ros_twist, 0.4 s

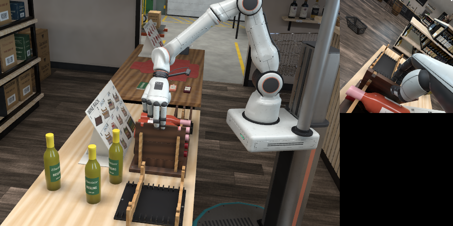R 534 45 232, -1 2 -100, 32 95 1, 5, tips 21 53 175, 32 79 178, 9 80 176, -14 60 80, -31 60 72. Base. Camera 796 1380 897, -20 -89 -41, -98 19 6

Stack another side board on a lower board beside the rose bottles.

twist: {linear: {x: 0.000, y: 0.000, z: -0.003}, angular: {x: 0.00, y: 0.00, z: 0.00}}
gripper: {position: 0.009}
thumb: {thumb_x: -0.012, thumb_y: -0.090, thumb_z: 0.038}
index: {index_x: 0.009, index_y: 0.058, index_z: 0.025}
middle: {middle_x: 0.003, middle_y: 0.040, middle_z: 0.018}
ring: {ring_x: 0.001, ring_y: -0.002, ring_z: -0.001}
little: {little_x: 0.000, little_y: 0.000, little_z: 0.000}
cmd_vel: {linear: {x: 0.000, y: 0.000}, angular: {z: 0.000}}
